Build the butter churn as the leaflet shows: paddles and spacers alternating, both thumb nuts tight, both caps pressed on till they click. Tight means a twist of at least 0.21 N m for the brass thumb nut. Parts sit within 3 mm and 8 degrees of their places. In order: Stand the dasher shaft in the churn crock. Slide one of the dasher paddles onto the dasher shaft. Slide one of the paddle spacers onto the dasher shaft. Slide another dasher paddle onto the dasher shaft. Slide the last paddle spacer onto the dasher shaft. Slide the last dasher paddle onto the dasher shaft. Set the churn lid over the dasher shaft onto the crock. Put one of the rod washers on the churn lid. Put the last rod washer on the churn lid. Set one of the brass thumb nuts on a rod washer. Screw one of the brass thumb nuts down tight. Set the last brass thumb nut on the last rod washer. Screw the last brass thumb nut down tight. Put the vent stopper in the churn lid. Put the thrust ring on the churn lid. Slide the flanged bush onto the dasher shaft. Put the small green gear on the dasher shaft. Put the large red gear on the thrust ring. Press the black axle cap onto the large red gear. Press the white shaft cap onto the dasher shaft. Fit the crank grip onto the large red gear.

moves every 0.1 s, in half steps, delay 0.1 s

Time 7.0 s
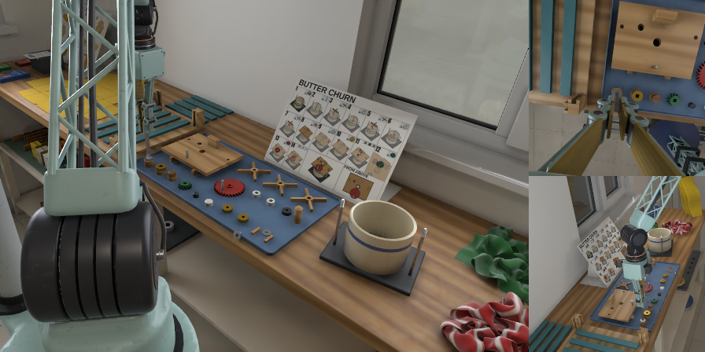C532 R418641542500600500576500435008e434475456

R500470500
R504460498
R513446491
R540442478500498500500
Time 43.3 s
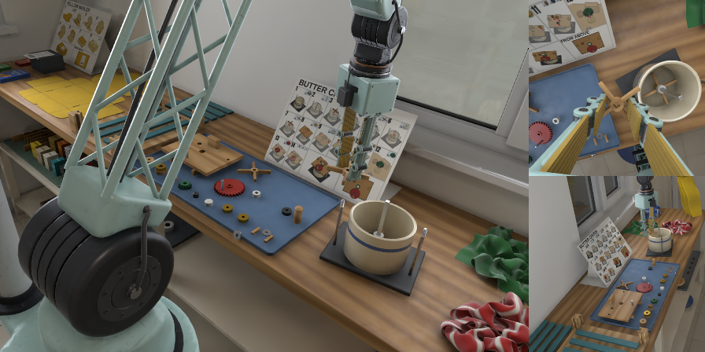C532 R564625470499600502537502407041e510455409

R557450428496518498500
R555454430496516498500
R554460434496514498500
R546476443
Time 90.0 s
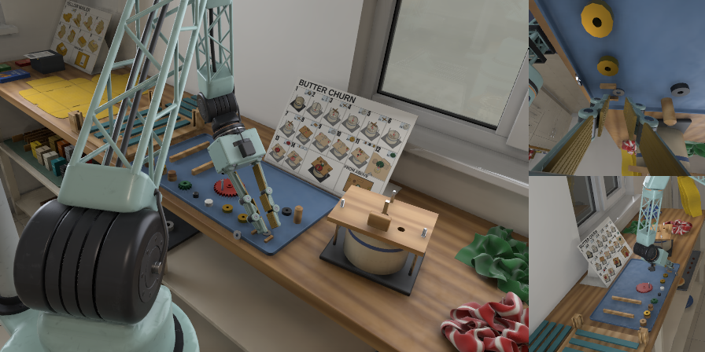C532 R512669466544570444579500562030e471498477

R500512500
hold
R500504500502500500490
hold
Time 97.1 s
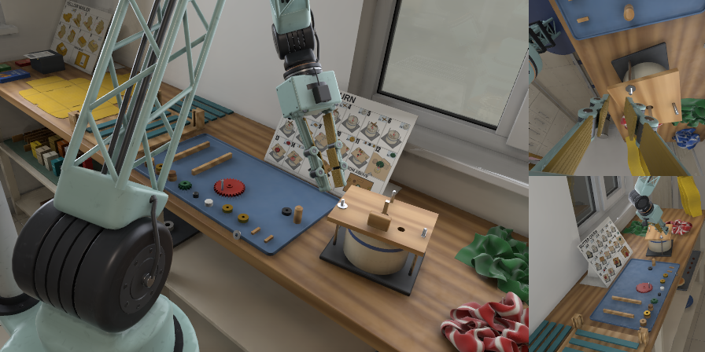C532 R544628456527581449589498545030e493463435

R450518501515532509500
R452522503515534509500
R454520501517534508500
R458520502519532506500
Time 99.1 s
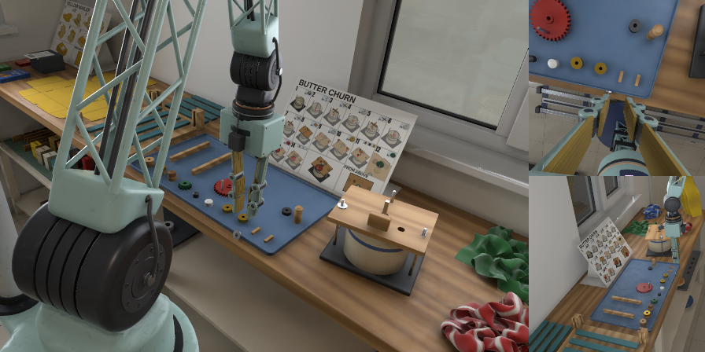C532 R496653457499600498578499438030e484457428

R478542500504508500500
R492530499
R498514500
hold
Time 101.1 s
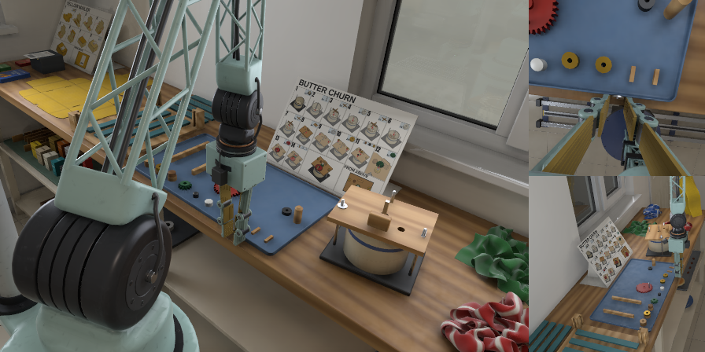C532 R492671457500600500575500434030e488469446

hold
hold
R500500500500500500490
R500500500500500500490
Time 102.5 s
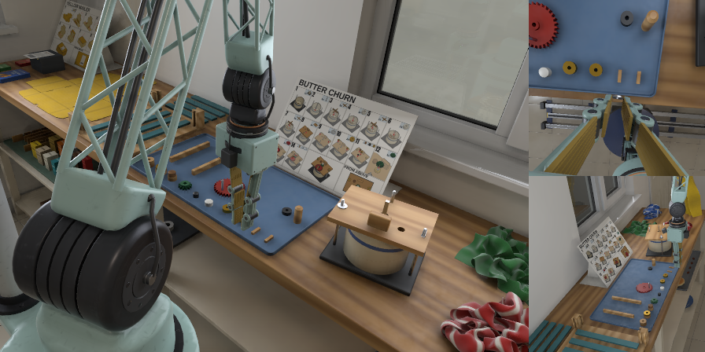C532 R501654455499600501570501428021e489456425

R583434482498518498500
R584436479496520498500
R582440478492520505500
R582444480487520509500
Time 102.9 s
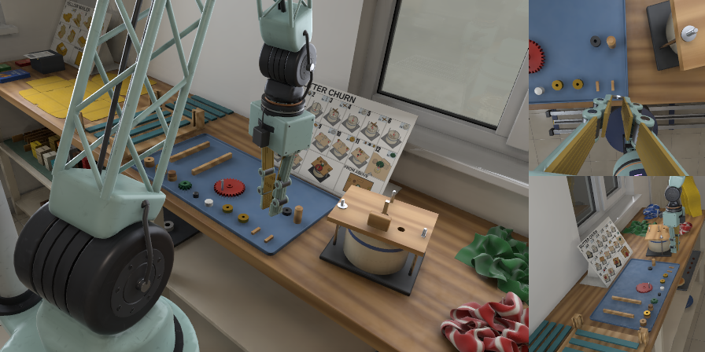C532 R518640451497600500559502419021e494449408

R579448482484518516500
R573452485484518520500
R571462483484518522500
R571470483484516524500
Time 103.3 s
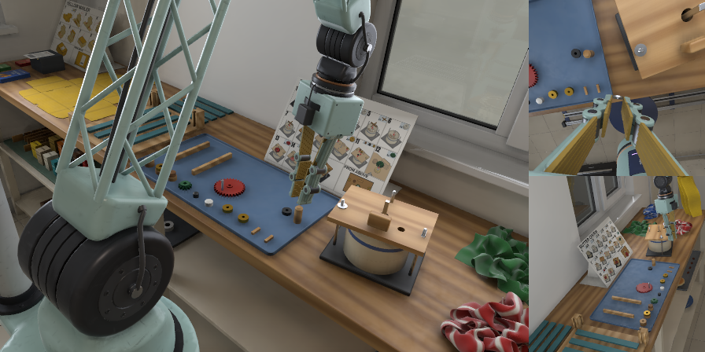C532 R534630447482598492547501412021e504450403

R571478483485514526500
R571482483485514528500
R569484483487514527500
R569486485487514527500
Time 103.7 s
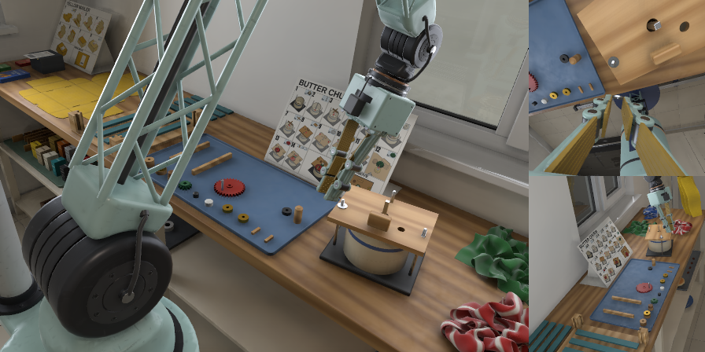C532 R549625444462591486537501407021e522458405

R569490485489514527500
R571492483489514529500
R570492481489514531500
R573494483491514531500
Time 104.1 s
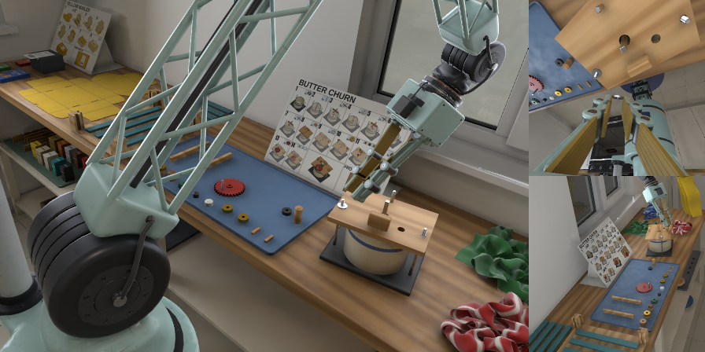C532 R564622440443580484527500404021e542471407

R573496483493514531500
R575494482493514533500
R579494482493514533500
R585498481495514533500
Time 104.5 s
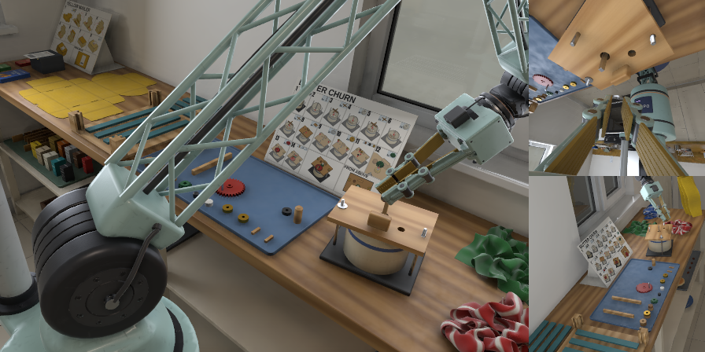C532 R580620437425565487517500401021e563488405

R586500477495514533500
R586504477497514530500
R575512482498510522500
R559522486499506514500
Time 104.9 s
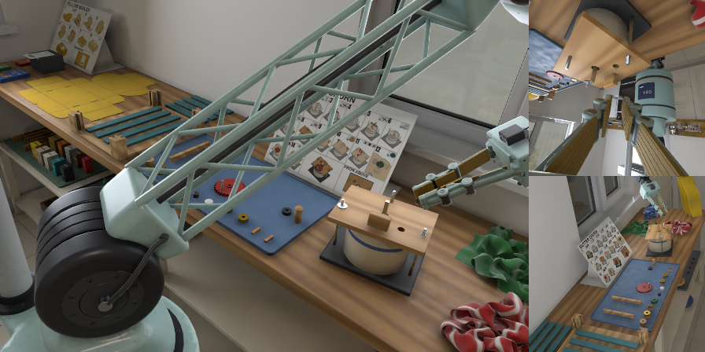C532 R598620432414550493508500400021e582509401

R533526493
R516526496
R504516498500500500500
R502506500500500500500
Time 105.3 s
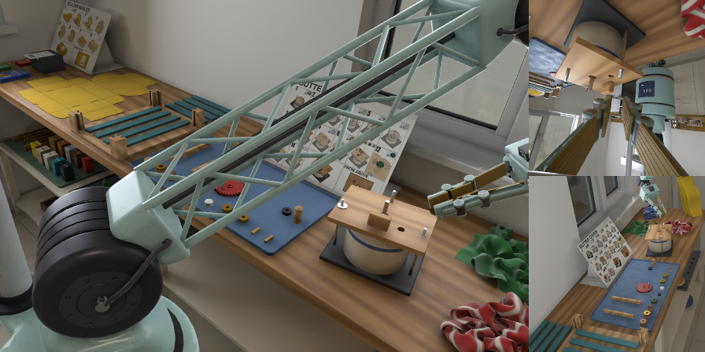C532 R603624431412547494507500400021e587517401

hold
hold
hold
R492514499
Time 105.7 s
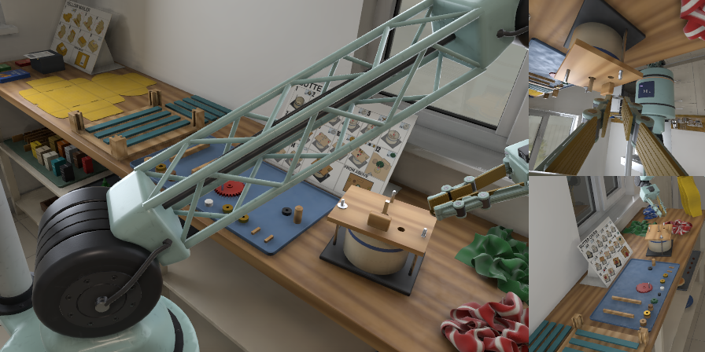C532 R603624431412547494507500400021e587517401

R484530498
R486538499
R494538499
R500530500
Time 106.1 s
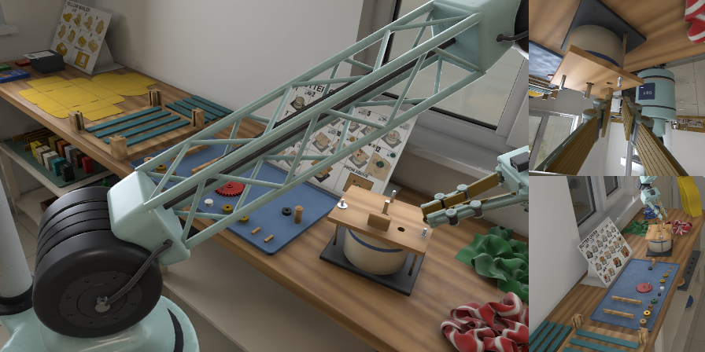C532 R600631431411546494507500400021e589520402

R500522500
R500516500
R500512500
R500506500
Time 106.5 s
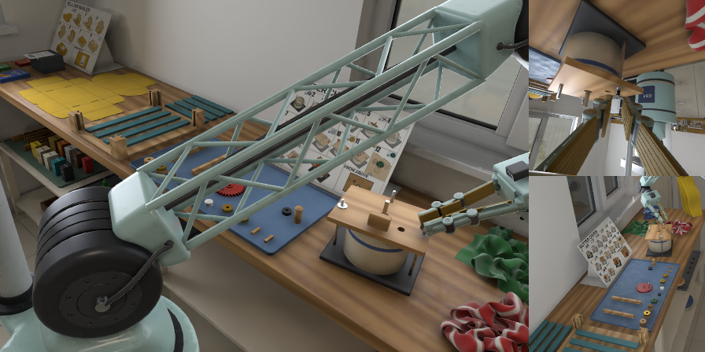C532 R600635431412547494507500400021e590522402

R500502500
hold
hold
R500508500
R500518500
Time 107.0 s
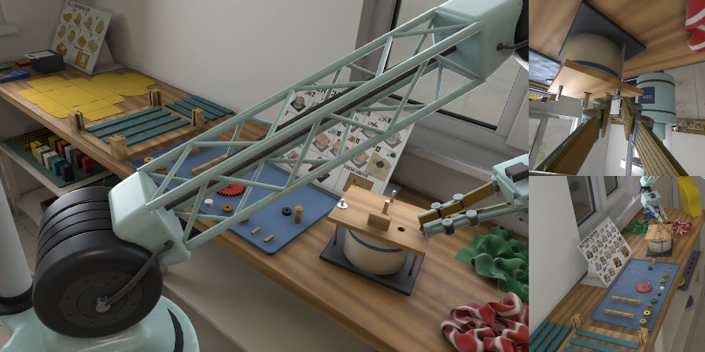C532 R600636431412547494507500400021e590522402

R500518500
R500512500
R500506500
hold
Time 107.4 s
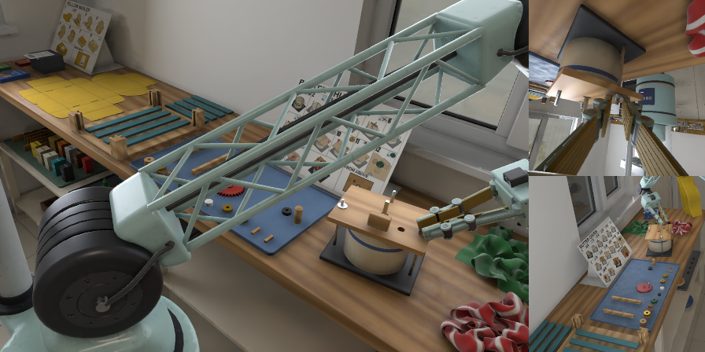C532 R600639431412546494507500400021e591524402

hold
R500502500500500500513
hold
hold
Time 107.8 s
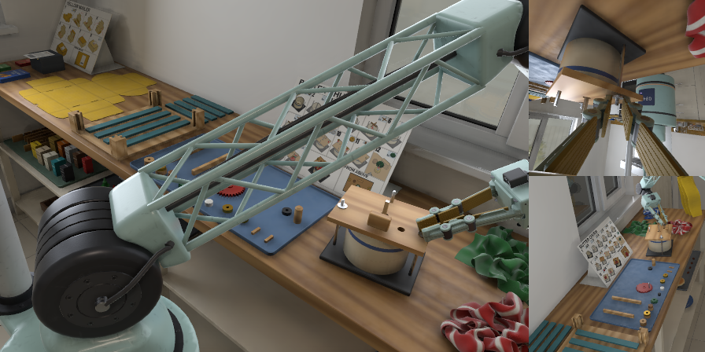C532 R600639431412546494507500400021e591524402

hold
hold
hold
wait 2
R500480500
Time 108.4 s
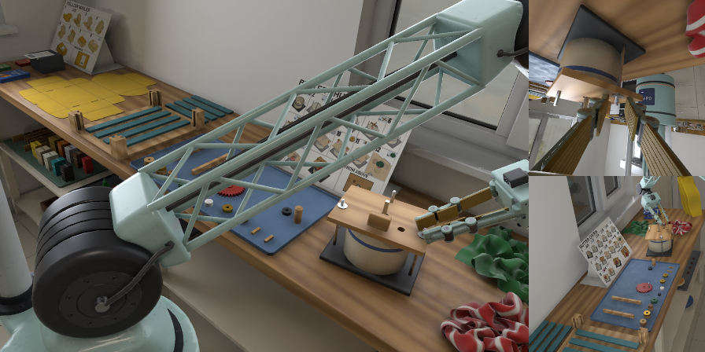C532 R600639431412546494507500400034e591524402

R498456502500500498500
R488434505501496490500
R479430510502492482506
R461448516502488476500
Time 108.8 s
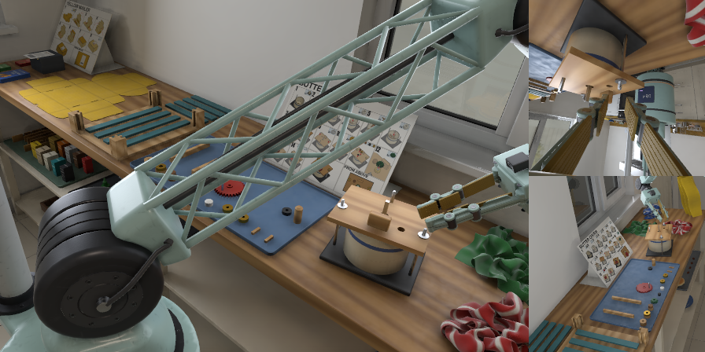C532 R598627432415552492509500400034e583511402

R450474521503484472500
R444492526503484470500
R446496526505484467500
R450498523507484467500
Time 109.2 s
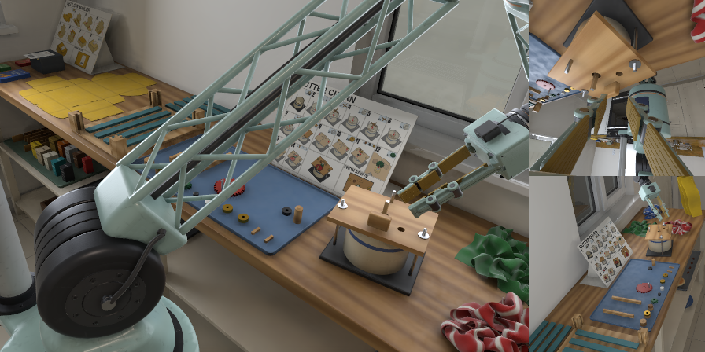C532 R587624437429569486520500402040e565491406

R452498521507486467500
R454498523509486467500
R456498523509486467500
R454496523509486469500
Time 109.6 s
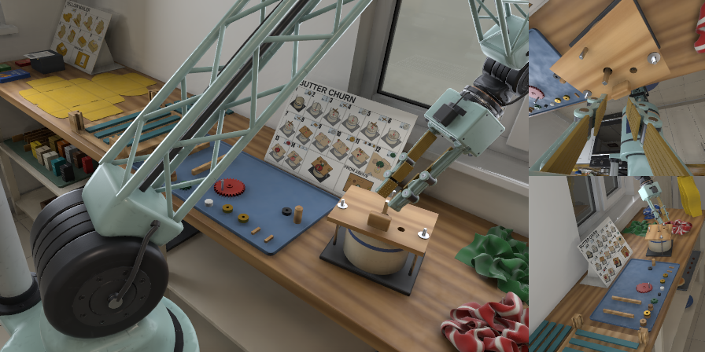C532 R576624441449584483531500405040e546474408

R454498521511484469500
R454500521513484471500
R454500521513484471500
R456502523513484473500
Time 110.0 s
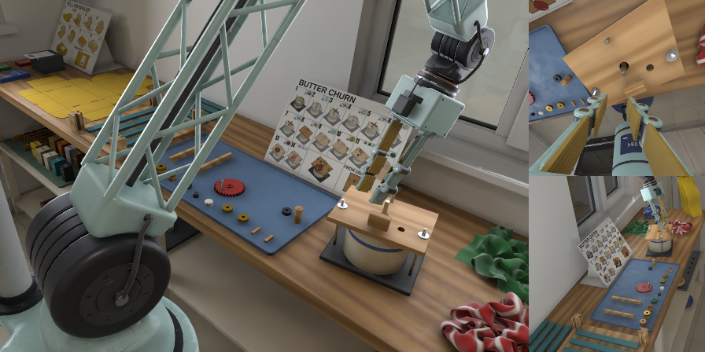C532 R566625446470594486542500409040e527461406

R452502523513484473500
R452504523515484474500
R448504523516482476500
R446506524516480478500
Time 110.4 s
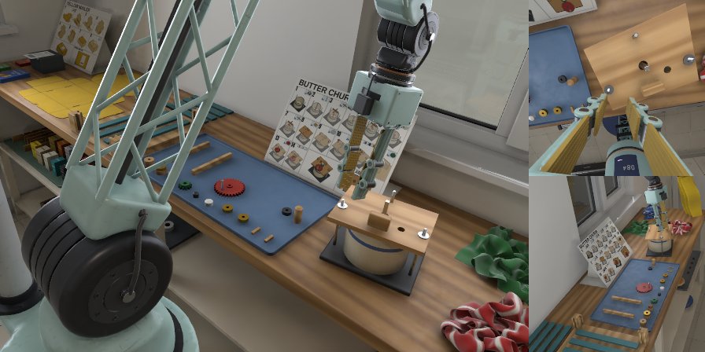C532 R556626451490599493554499416040e510452403

R441510528514480480500
R429516531511474487500
R413526539506468495500
R408536542502466502500
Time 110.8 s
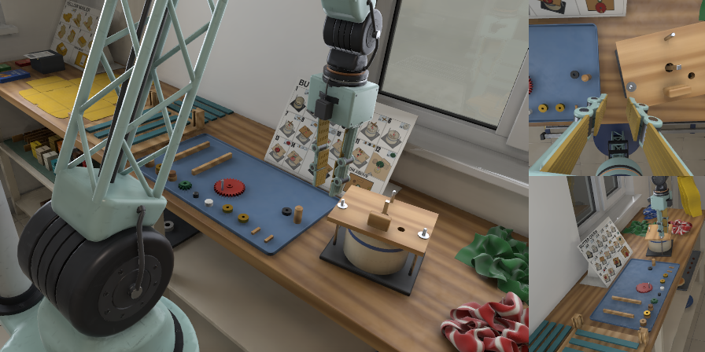C532 R540630458502600499569498428040e498448404

R408542542500466504500
R410548541500468504500
R410550539502468504500
R410552539502470504500
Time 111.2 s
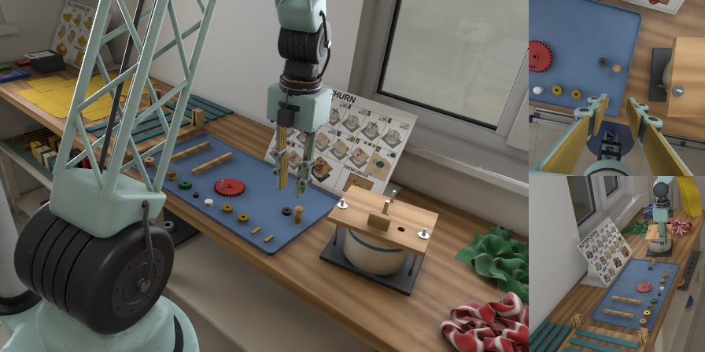C532 R521640466503600499585497447040e491452416

R411554537503470506500
R417558539503474506500
R427560534501478506500
R442560524500484504500
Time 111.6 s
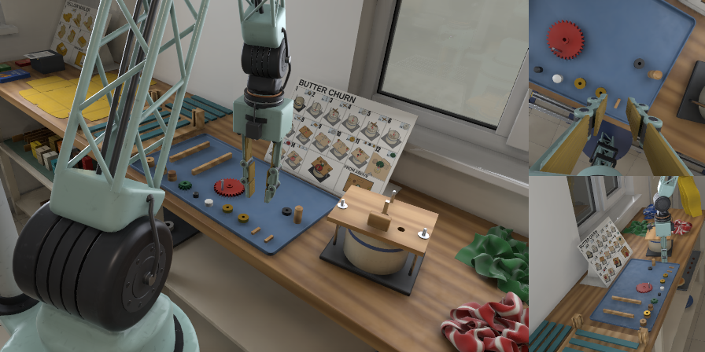C532 R503652474502600499594498465040e485459431

R461556516502490504500
R479544508
R492530503
R500516500
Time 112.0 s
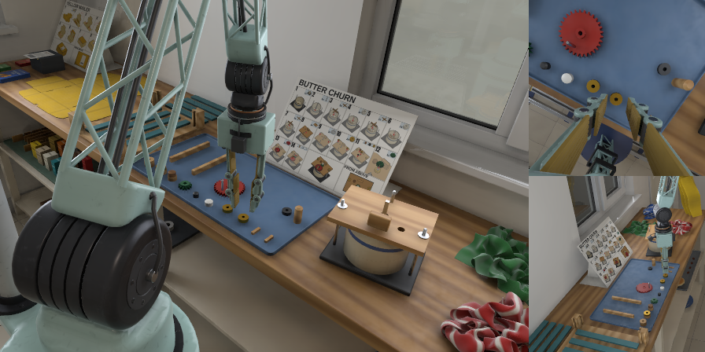C532 R497661476501600500595499469040e484465441

hold
hold
hold
R500520500
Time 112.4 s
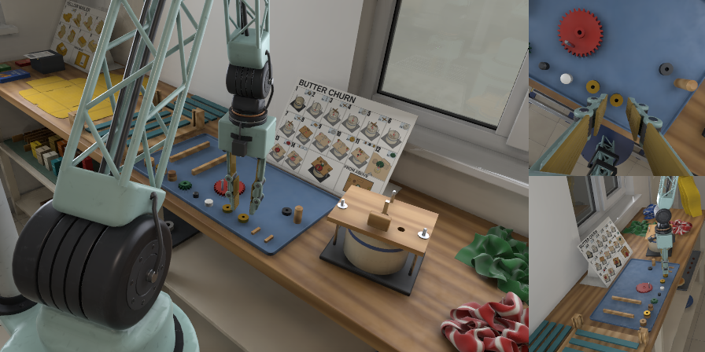C532 R497662476500600500595500469040e485465441

R498536500
R498538500
R500526500
R500520500
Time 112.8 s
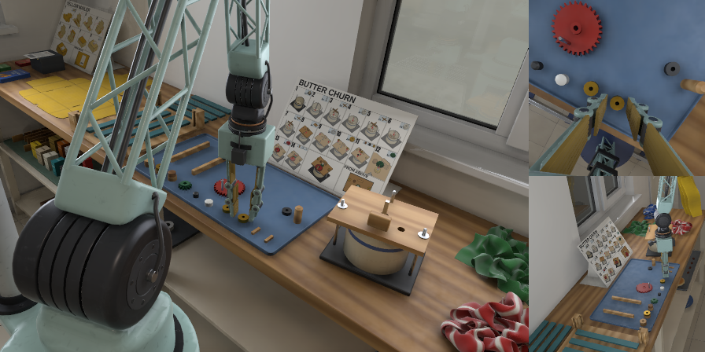C532 R497669476500600500595500469040e487470447

R500516502
R500508498
hold
hold
